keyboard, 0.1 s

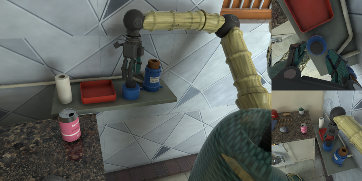R 3 389 763, 0 100 0, 43 0 90, 71. Base. Camera 1444, 3 54 84, 100 -6 0

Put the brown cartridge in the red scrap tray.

> d2 r20 w2 z10
